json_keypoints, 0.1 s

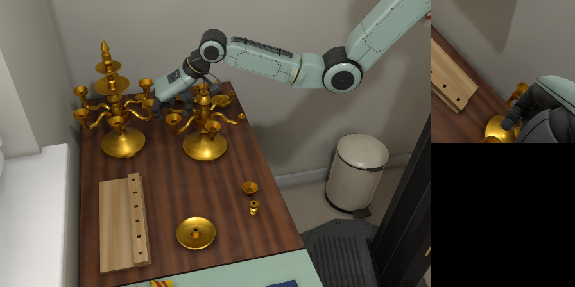R 730 -28 225, 3 -22 -97, 96 27 -3, 39, tips 20 16 149, 20 96 150, 8 52 89, -13 48 79. Base. Camera 553 948 1009, 4 -74 -68, -100 -5 0
{"arm": {"points": [726.4, -1.6, 342.0, 702.2, -35.8, 225.8, 758.8, -20.2, 224.2], "thumb": [19.8, 16.4, 148.8], "index": [19.6, 96.2, 150.1], "middle": [8.2, 52.3, 88.8], "ring": [-13.2, 48.5, 79.0]}, "base": [0.0, 0.0, 0.000]}

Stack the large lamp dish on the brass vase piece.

{"arm": {"points": [718.4, 20.8, 341.9, 699.2, -7.2, 224.6, 743.4, 3.2, 223.7], "thumb": [19.9, 27.0, 148.8], "index": [19.6, 86.6, 150.1], "middle": [8.2, 52.7, 89.6], "ring": [-13.3, 48.2, 79.5]}}
